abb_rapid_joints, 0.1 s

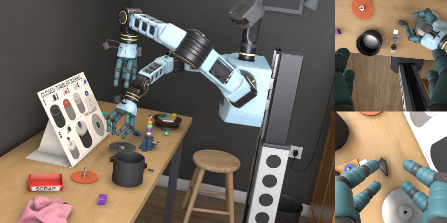R joints 88 9 -100 82 -99 49 -74, 515 127 107, 24 45 -86, 88 -48 0, 32, tips 19 -24 131, 19 24 131, -19 24 131, -19 -24 131. L joints 134 41 -115 89 -59 97 -48, 481 215 344, 0 0 -100, 0 -100 0, 112, tips 19 66 131, 19 -66 131, -19 -66 131, -19 66 131. Torso joints 640. Base. Camera 181 1751 719, 8 -95 -29, -99 -12 12
T_ROB_R: MoveAbsJ [88.0,9.1,-100.0,82.2,-98.7,49.2,-74.4], vmax, fine, tool0;
T_ROB_R: g_MoveTo 31.6;
T_ROB_R: Set_thumb [18.6,-23.8,130.9];
T_ROB_R: Set_index [18.6,24.0,131.1];
T_ROB_R: Set_middle [-18.6,23.7,131.0];
T_ROB_R: Set_ring [-18.6,-23.8,131.1];
T_ROB_L: MoveAbsJ [133.7,41.3,-114.7,88.6,-58.7,97.2,-47.8], vmax, fine, tool0;
T_ROB_L: g_MoveTo 111.7;
T_ROB_L: Set_thumb [18.6,66.1,131.0];
T_ROB_L: Set_index [18.6,-66.1,131.0];
T_ROB_L: Set_middle [-18.6,-66.1,131.0];
T_ROB_L: Set_ring [-18.6,66.1,131.0];
Set_torso [640.1];
Set_base [0.0,0.0,0.0];

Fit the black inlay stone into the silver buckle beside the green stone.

T_ROB_R: MoveAbsJ [80.6,0.7,-96.6,66.4,-88.0,48.8,-104.5], vmax, fine, tool0;
T_ROB_R: g_MoveTo 31.8;
T_ROB_R: Set_thumb [18.6,-23.2,131.0];
T_ROB_R: Set_index [18.6,23.5,131.0];
T_ROB_R: Set_middle [-18.6,24.3,131.0];
T_ROB_R: Set_ring [-18.6,-24.4,131.0];
